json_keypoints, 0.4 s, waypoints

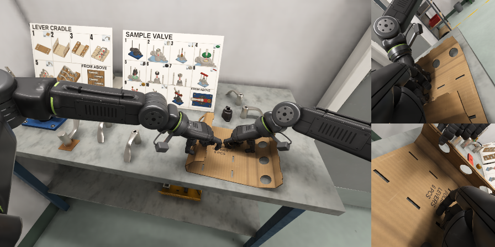R 520 -88 881, 1 1 -100, 6 100 1, 28, tips 13 11 90, 13 67 91, 5 36 62, -8 34 55, -18 33 50. L 445 23 947, 6 -19 -98, -27 94 -20, 39, tips 12 -4 97, 13 -75 99, 5 -37 62, -9 -34 55, -18 -33 50. Base. Camera 131 17 1352, 71 14 -69, 20 -98 0
{"right": {"points": [519.6, -89.1, 1000.8, 518.8, -111.9, 880.6, 521.8, -64.2, 881.1], "thumb": [12.5, 11.3, 90.4], "index": [13.0, 66.9, 91.4], "middle": [5.5, 36.3, 62.4], "ring": [-8.1, 33.6, 55.1], "little": [-17.8, 32.7, 50.1]}, "left": {"points": [438.1, 45.4, 1064.1, 437.1, 50.5, 940.6, 452.9, -5.4, 952.4], "thumb": [12.3, -4.2, 96.8], "index": [12.9, -75.4, 98.5], "middle": [5.1, -36.6, 62.0], "ring": [-8.5, -34.1, 55.5], "little": [-17.6, -33.3, 50.1]}, "base": [0.0, 0.0, 0.000]}

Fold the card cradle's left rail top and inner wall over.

{"right": {"points": [519.8, -89.4, 991.3, 518.1, -115.6, 871.2, 521.3, -62.3, 871.4], "thumb": [13.7, 9.2, 90.6], "index": [11.0, 75.1, 94.4], "middle": [5.5, 36.3, 62.5], "ring": [-8.1, 33.6, 54.9], "little": [-17.3, 32.7, 49.4]}, "left": {"points": [440.9, 40.6, 1056.6, 439.8, 43.1, 933.1, 473.5, -3.1, 945.8], "thumb": [12.6, -5.2, 97.3], "index": [13.1, -75.4, 97.8], "middle": [5.1, -36.6, 62.1], "ring": [-8.6, -34.1, 55.5], "little": [-17.3, -33.4, 50.2]}}
